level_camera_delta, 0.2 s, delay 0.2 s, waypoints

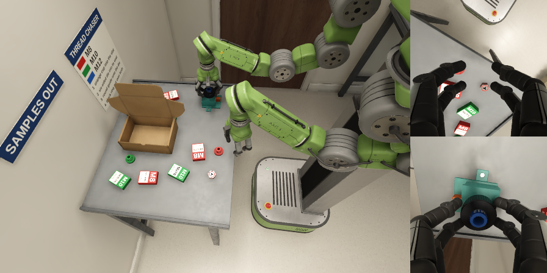R -34 780 726, 0 100 0, -100 0 -4, 47, tips 19 -32 147, 18 31 147, -18 31 147, -18 -31 147. L 67 718 405, 0 100 0, 39 0 -92, 38, tips 18 27 146, 18 -27 146, -18 -28 147, -18 28 147. Camera 1703, -6 85 52, 100 7 0

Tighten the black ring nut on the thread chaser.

R500501500500444500501t500500500i500500500m500501500r500499500 L500500499499500500499t500500500i500500500m500500500
